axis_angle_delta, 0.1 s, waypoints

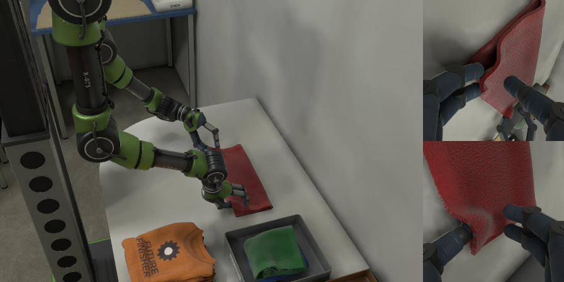R 452 -203 35, 67 8 -74, 74 -17 65, 20, tips 0 -19 146, 12 18 146, -12 18 147. L 451 73 41, 42 -61 -67, 64 -32 70, 21, tips 0 20 146, 12 -18 147, -12 -18 147. Base. Camera 62 -1128 1152, 23 72 -65, 95 -30 0

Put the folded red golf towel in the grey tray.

right position: -0.5 0.0 0.2; rotation: -0.46 0.89 0.04 0.3; gripper: 2.1; thumb: 0.0 -0.1 0.0; index: 0.0 0.1 0.0; middle: 0.0 0.1 0.0
left position: -0.4 0.5 0.2; rotation: -0.72 0.35 0.59 0.5; gripper: 2.2; thumb: 0.0 0.1 0.0; index: 0.0 -0.1 0.0; middle: 0.0 -0.1 0.0
base: 0.0 0.0 0.0
